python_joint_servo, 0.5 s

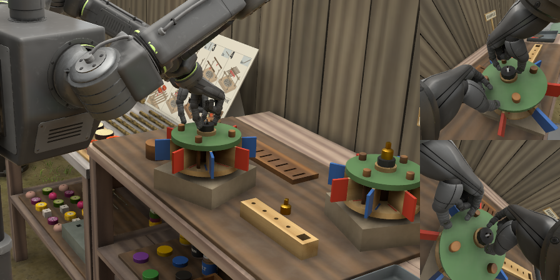R joints 122 14 -126 121 69 -70 126, 463 -40 174, 1 0 -100, 96 -29 1, 21, tips 0 16 103, 15 60 105, 6 38 53, -8 35 47, -18 35 42. L joints 105 39 -120 109 104 -24 26, 475 20 159, -28 -31 -91, -74 67 0, 17, tips 11 -18 105, 12 -57 105, 5 -37 63, -8 -34 56, -18 -33 50. Torso joints 713. Base. Camera -556 -1138 705, 64 68 -36, 74 -68 3
right.servo_j([2.128, 0.249, -2.200, 2.106, 1.209, -1.229, 2.198])
right.gripper.move(0.021)
right.move_thumb(0.000, 0.016, 0.103)
right.move_index(0.015, 0.060, 0.105)
right.move_middle(0.006, 0.038, 0.053)
right.move_ring(-0.008, 0.035, 0.047)
right.move_little(-0.018, 0.035, 0.042)
left.servo_j([1.833, 0.675, -2.089, 1.897, 1.808, -0.421, 0.455])
left.gripper.move(0.017)
left.move_thumb(0.011, -0.018, 0.105)
left.move_index(0.012, -0.057, 0.105)
left.move_middle(0.005, -0.037, 0.063)
left.move_ring(-0.008, -0.034, 0.056)
left.move_little(-0.018, -0.033, 0.050)
torso.move(0.713)
base.move(0.000, 0.000, 0.000)

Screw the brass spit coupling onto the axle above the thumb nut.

right.servo_j([2.182, 0.690, -2.247, 2.215, 1.069, -0.978, 1.578])
right.gripper.move(0.035)
right.move_thumb(0.011, 0.006, 0.104)
right.move_index(0.013, 0.072, 0.105)
right.move_middle(0.006, 0.037, 0.061)
right.move_ring(-0.008, 0.034, 0.054)
right.move_little(-0.017, 0.032, 0.049)
left.servo_j([1.836, 0.676, -2.085, 1.897, 1.812, -0.426, 0.455])
left.gripper.move(0.012)
left.move_thumb(0.012, -0.022, 0.105)
left.move_index(0.012, -0.056, 0.105)
left.move_middle(0.005, -0.037, 0.062)
left.move_little(-0.018, -0.032, 0.050)
